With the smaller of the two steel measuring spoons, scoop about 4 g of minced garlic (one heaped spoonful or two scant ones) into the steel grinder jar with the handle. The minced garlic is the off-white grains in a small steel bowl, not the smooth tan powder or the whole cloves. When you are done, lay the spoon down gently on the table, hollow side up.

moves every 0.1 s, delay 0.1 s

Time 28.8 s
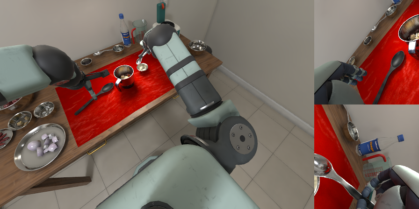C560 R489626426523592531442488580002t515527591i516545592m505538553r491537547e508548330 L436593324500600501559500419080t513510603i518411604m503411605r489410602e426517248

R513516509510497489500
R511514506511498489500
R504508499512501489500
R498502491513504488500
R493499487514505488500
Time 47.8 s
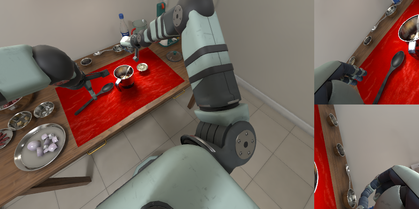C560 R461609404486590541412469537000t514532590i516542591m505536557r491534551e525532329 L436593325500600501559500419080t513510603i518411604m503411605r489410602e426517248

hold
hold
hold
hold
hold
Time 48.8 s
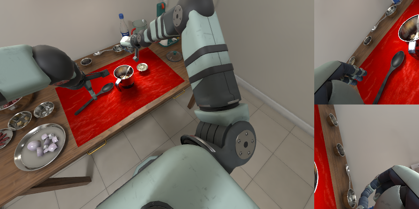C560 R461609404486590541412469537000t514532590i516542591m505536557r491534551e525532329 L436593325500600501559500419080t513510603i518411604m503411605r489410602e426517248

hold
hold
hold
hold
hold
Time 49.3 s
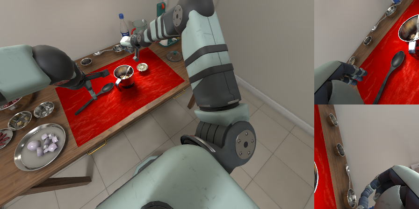C560 R461609404486590541412469537000t514532590i516542591m505536557r491534551e525532329 L436593325500600501559500419080t513510603i518411604m503411605r489410602e426517248

hold
hold
hold
hold
hold
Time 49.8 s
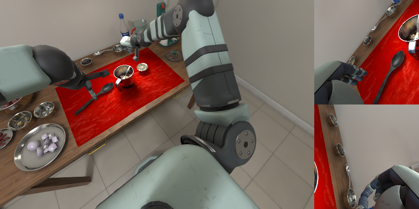C560 R461609404486590541412469537000t514532590i516542591m505536557r491534551e525532329 L436593325500600501559500419080t513510603i518411604m503411605r489410602e426517248

hold
hold
hold
hold
hold
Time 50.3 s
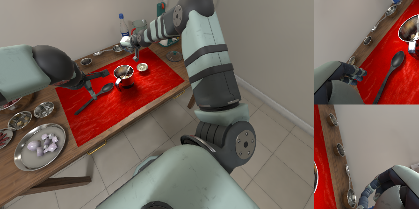C560 R461609404486590541412469537000t514532590i516542591m505536557r491534551e525532329 L436593325500600501559500419080t513510603i518411604m503411605r489410602e426517248

hold
hold
hold
hold
hold
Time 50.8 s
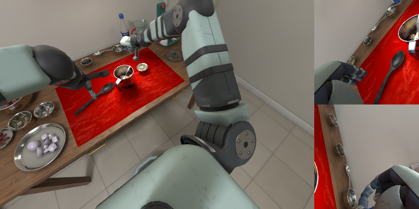C560 R461609404486590541412469537000t514532590i516542591m505536557r491534551e525532329 L436593325500600501559500419080t513510603i518411604m503411605r489410602e426517248

hold
hold
hold
hold
hold
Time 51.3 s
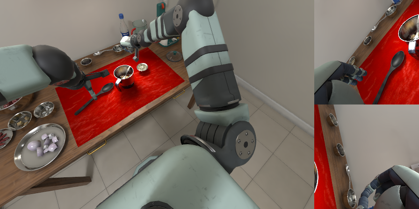C560 R461609404486590541412469537000t514532590i516542591m505536557r491534551e525532329 L436593325500600501559500419080t513510603i518411604m503411605r489410602e426517248

hold
hold
hold
hold
hold
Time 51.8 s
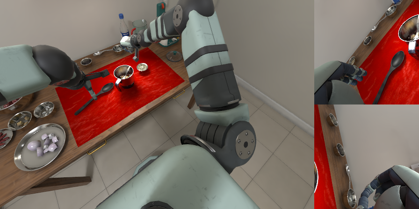C560 R461609404486590541412469537000t514532590i516542591m505536557r491534551e525532329 L436593325500600501559500419080t513510603i518411604m503411605r489410602e426517248

hold
hold
hold
hold
hold
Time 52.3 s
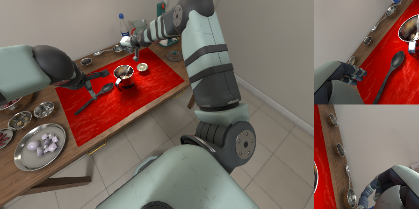C560 R461609404486590541412469537000t514532590i516542591m505536557r491534551e525532329 L436593325500600501559500419080t513510603i518411604m503411605r489410602e426517248

hold
hold
hold
hold
hold
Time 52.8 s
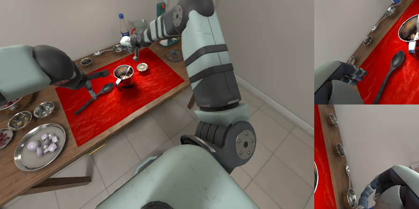C560 R461609404486590541412469537000t514532590i516542591m505536557r491534551e525532329 L436593325500600501559500419080t513510603i518411604m503411605r489410602e426517248

hold
hold
hold
hold
hold
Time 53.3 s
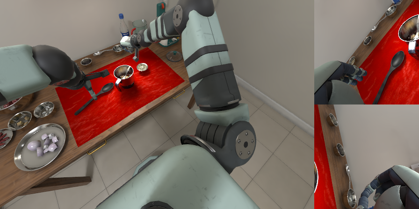C560 R461609404486590541412469537000t514532590i516542591m505536557r491534551e525532329 L436593325500600501559500419080t513510603i518411604m503411605r489410602e426517248

hold
hold
hold
hold
hold
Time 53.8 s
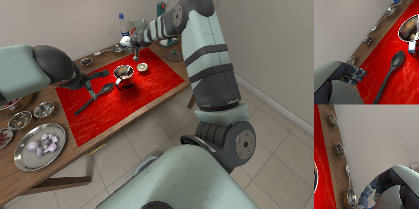C560 R461609404486590541412469537000t514532590i516542591m505536557r491534551e525532329 L436593325500600501559500419080t513510603i518411604m503411605r489410602e426517248

hold
hold
hold
hold
hold
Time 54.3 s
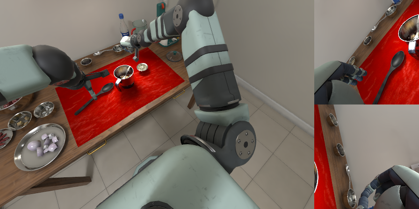C560 R461609404486590541412469537000t514532590i516542591m505536557r491534551e525532329 L436593325500600501559500419080t513510603i518411604m503411605r489410602e426517248

hold
hold
hold
hold
hold
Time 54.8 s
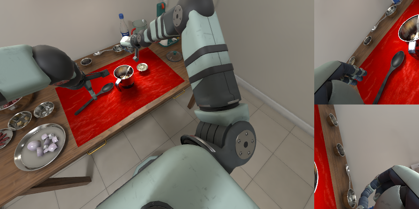C560 R461609404486590541412469537000t514532590i516542591m505536557r491534551e525532329 L436593325500600501559500419080t513510603i518411604m503411605r489410602e426517248

hold
hold
hold
hold
hold
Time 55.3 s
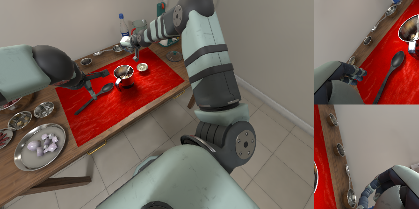C560 R461609404486590541412469537000t514532590i516542591m505536557r491534551e525532329 L436593325500600501559500419080t513510603i518411604m503411605r489410602e426517248

hold
hold
hold
hold
hold
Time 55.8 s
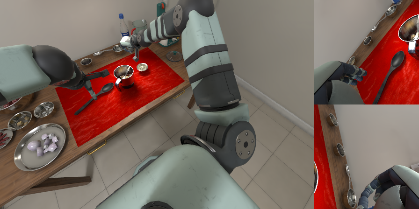C560 R461609404486590541412469537000t514532590i516542591m505536557r491534551e525532329 L436593325500600501559500419080t513510603i518411604m503411605r489410602e426517248

hold
hold
hold
hold
hold
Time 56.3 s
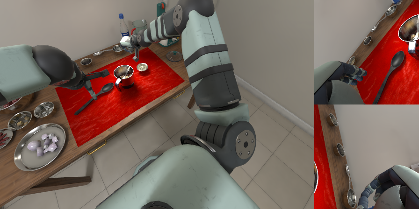C560 R461609404486590541412469537000t514532590i516542591m505536557r491534551e525532329 L436593325500600501559500419080t513510603i518411604m503411605r489410602e426517248

hold
R499501497500501498500
R498504495500503496500t501501500i500501500m500500501r500500501
R496509491499505494500t500496500i499507501m500500502r500500503
R495513488498507491500t500492500i498512501m500499503r500499504
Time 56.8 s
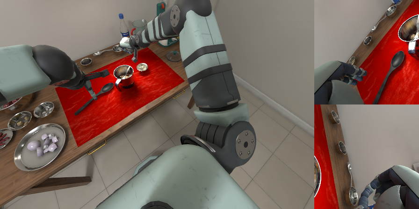C560 R461611403490591541412473539000t514532590i516542591m505536557r491534551e523531328 L436593325500600501559500419080t513510603i518411604m503411605r489410602e426517248

R494517487498509489500t500492501i498512501m500499503r500499504
R493519486498510488500t500494500m500500503
R493521485497510487500t500497500
R494520486497510487500m500501502
R495518487498510488500
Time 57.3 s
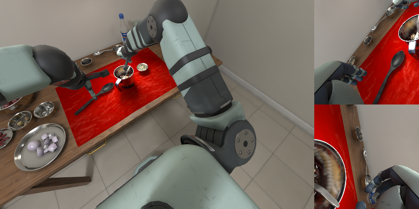C560 R459621396516592535416494555010t514524590i514555592m505536561r491533555e510532323 L436593325500600501559500419080t513510603i518411604m503411605r489410602e426517248

R495515488498509489500
R496511490499506492500
R498507494499504495500
hold
hold
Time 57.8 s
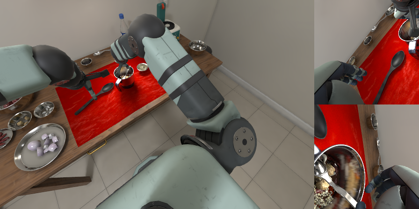C559 R458628392534589530424508564010t514523590i514556592m505536562r491533556e499538318 L436593325500600501559500419080t513510603i518411604m503411605r489410602e427517248

R501499499
hold
hold
hold
R500499500
